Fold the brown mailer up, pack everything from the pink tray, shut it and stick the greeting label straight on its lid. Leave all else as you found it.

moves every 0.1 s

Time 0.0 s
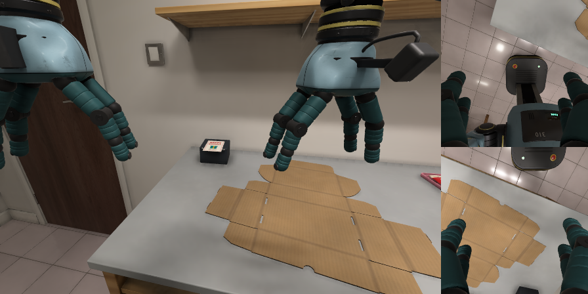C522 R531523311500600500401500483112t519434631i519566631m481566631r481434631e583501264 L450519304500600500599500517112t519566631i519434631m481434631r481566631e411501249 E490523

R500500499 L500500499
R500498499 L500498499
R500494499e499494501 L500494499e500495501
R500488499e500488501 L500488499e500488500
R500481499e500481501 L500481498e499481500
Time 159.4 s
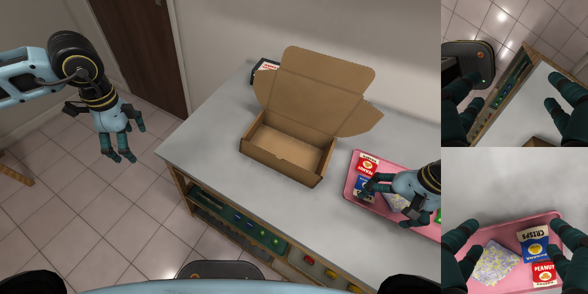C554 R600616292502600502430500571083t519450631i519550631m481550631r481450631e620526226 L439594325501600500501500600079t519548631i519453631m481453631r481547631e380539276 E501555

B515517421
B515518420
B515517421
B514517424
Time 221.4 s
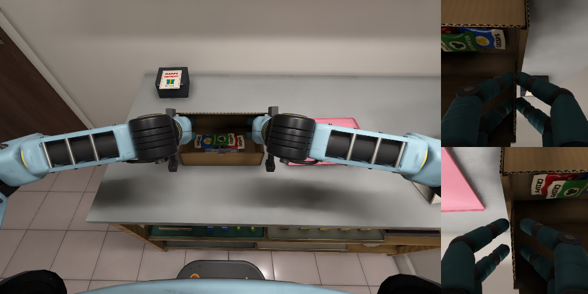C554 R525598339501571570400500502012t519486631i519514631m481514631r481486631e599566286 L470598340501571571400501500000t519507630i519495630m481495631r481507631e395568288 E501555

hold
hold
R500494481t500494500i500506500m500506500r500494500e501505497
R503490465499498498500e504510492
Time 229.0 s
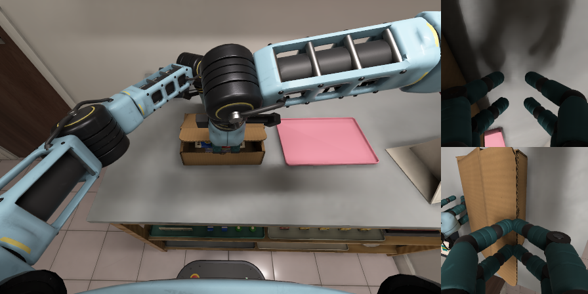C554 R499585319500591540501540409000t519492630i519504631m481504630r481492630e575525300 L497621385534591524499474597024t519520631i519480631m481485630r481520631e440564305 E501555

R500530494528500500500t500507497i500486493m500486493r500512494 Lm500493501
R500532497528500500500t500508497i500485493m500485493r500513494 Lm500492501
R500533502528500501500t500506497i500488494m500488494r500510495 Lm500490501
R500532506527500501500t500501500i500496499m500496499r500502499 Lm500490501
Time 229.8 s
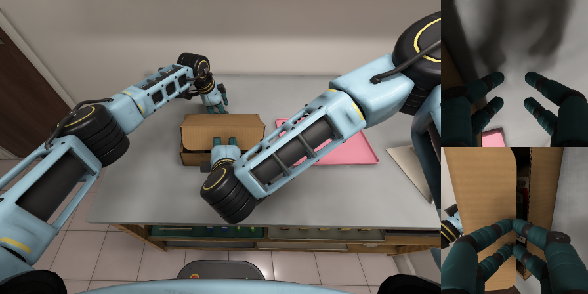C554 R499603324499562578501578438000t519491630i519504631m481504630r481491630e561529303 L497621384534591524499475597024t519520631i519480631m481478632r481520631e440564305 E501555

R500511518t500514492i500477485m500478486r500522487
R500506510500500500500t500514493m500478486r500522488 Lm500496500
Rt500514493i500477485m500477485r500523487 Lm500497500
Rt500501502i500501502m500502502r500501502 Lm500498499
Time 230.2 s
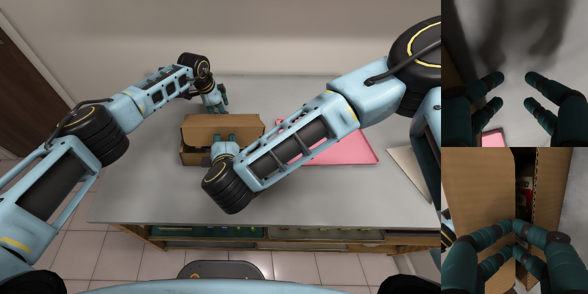C554 R499605328500562579501579438000t519493629i519503630m481503630r481492629e561531303 L497621384534591524499475597024t519520631i519480631m481477632r481520631e439564305 E501555

hold
Rt500502501i500501501m500501501r500502501 Lm500499500
Rt500503499i500494497m500494498r500505498
Rt500513493i500478487m500479488r500520489
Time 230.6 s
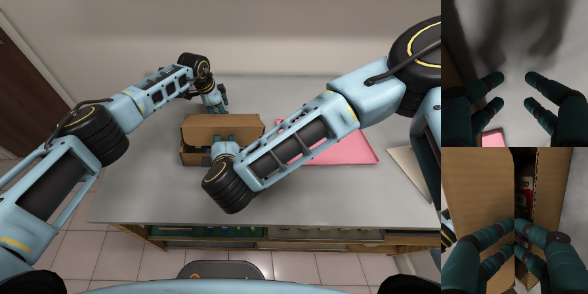C554 R499605328499562579501579438000t519493631i519505632m481505632r481493631e561531303 L497621384534591524499474597024t519520631i519480631m481478631r481520631e439564305 E501555

R500495494499500500500t500513493i500478487m500478487r500520488 Lm500499500
R501484481497501500500t500501497i500494494m500494494r500506495
R501470474492501500500t500484501i500515500m500516500r500486501
R501456478485501500500t500480501i500526500m500526500r500477501
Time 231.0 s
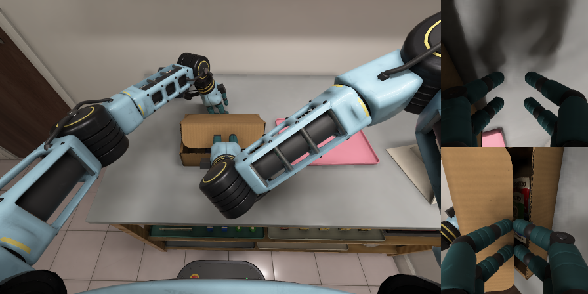C554 R499599322500566575500575434007t519486630i519510630m481510630r481489630e562529303 L497622384534591524499474597024t519520631i519480631m481479631r481520631e439564305 E501555

R501448490479501500500t500478501m500524501 Lm500499500
R500443504477500500500t500486500r500482500 Lm500499500
R500448515475500500500t500494500 Lm500501500
R499462523471500500500r500496500 Lm500501500
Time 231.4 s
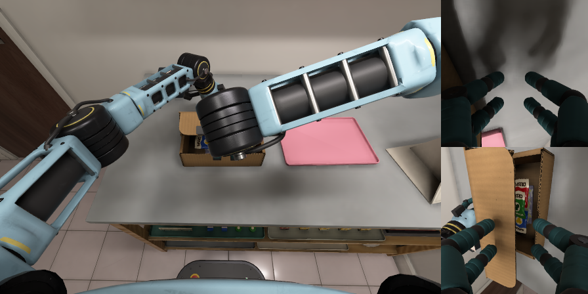C554 R500583324501584555500555416045t519469631i519530631m481530631r481468631e573522299 L497622384534591525499474597024t519520631i519480631m481479631r481520631e439564305 E501555

R499477527466500501500r500501500
R499489529462500501500 Lm500501500
R500495530460500501500
R500497531459500501500
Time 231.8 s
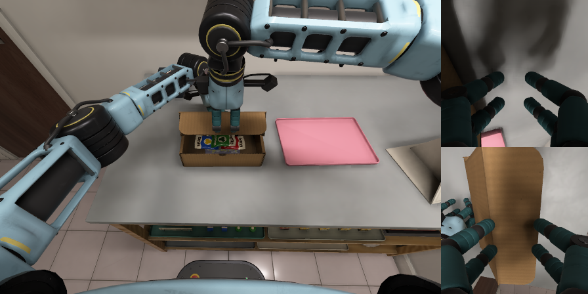C554 R500579332501598519499519402045t519469631i519530631m481530631r481469631e572526300 L497622384534591525499474597024t519520631i519480631m481479631r481520631e439564305 E501555

R500499527464500501500
R499499517477499501500
hold
hold
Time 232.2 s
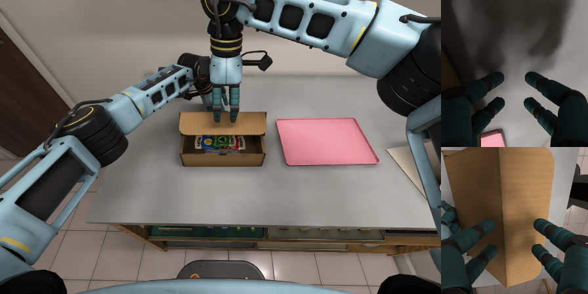C554 R499579338500599486500486401045t519469631i519530631m481530631r481469631e563531303 L497622384534591525499474597024t519520631i519480631m481480631r481520631e439564304 E501555

hold
hold
R500503497504501500500 L502499498500501500500
R500507495507501500500 L503499497
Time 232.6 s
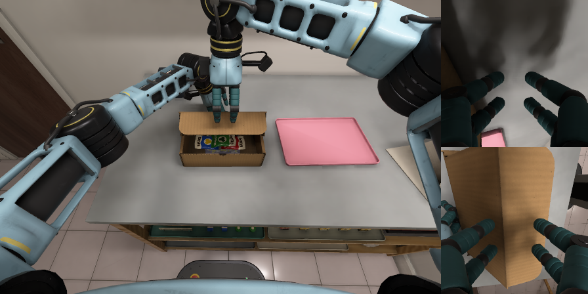C554 R499579338500599487500487401045t519469631i519530631m481530631r481469631e563531303 L497622384534591525499474597024t519520631i519480631m481480631r481520631e439564304 E501555

R501510492509500500500 L503499497
R501511491511500500500
R501516490517500500500
R500521490524500500500
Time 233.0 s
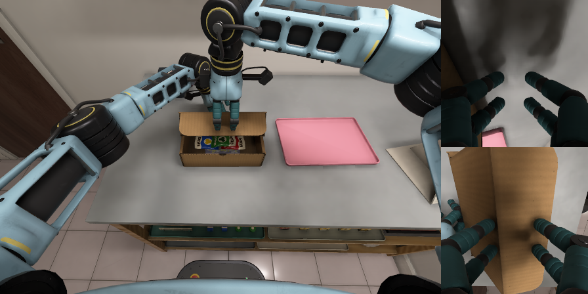C554 R500584336501600504499504400045t519469631i519530631m481531631r481469631e568530302 L498622383534591524500474597024t519520631i519480631m481480631r481520631e439564304 E501555

R500526492528500500500e517495495
R500528496528499500500e511495496
R500527504519499501500
R499525510508499501500
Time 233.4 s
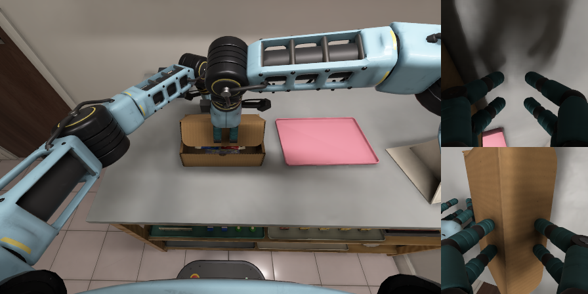C554 R500593336500595532500532405046t519469631i519531631m481532631r481469631e573529301 L498622384534591524500474597024t519520631i519480631m481481631r481520631e440564305 E501555

R500517511
Rm500498500
Rt500501500m500497500
hold
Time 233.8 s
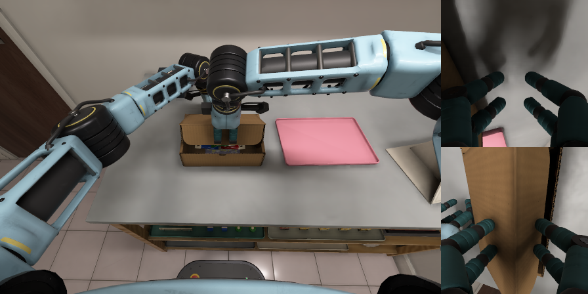C554 R500596338500595532500532405046t519469631i519532631m481532631r481469631e572531302 L498622384534591524500474597024t519520631i519480631m481481631r481520631e440564305 E501555

R500501500i500498500 Lm500498500
Rm500497500
R500504499503500500500t500498500i500500501m500499500r500498500
R500509497508500499500t500497500r500497500 Lm500497501
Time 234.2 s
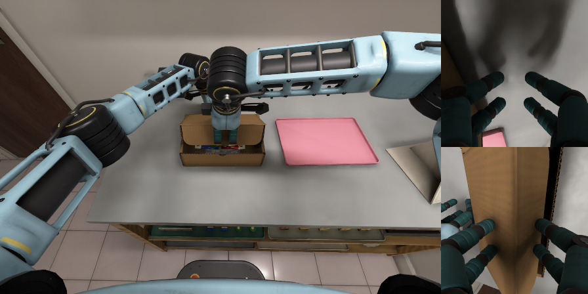C554 R500596338500595533500533405046t519469631i519532631m481532631r481469631e573531302 L498622384534591524500474597024t519520631i519480631m481481631r481520631e440564305 E501555

R500514495512500499500r500498500
R500517493514500500500t500499500
R500517491511500500500
R500515490505500500500 Lm500498500
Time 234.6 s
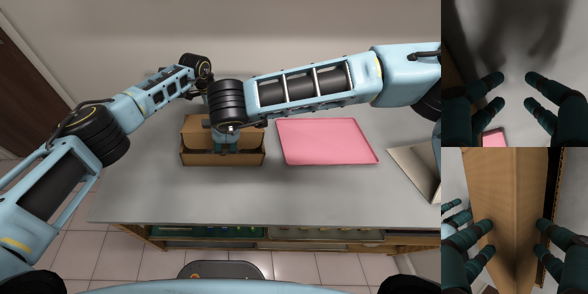C554 R500602336500589546500546411050t519467631i519533632m481533631r481467631e572532302 L498622384534591524500474597024t519520631i519480631m481480632r481520631e440564305 E501555

R500513488498500500500
R500511487492500500500
R500510488485501500500t500504500i500495499m500495500r500505500
R500508490477501500500t500508499i500490498m500491499r500512499 Lm500500499
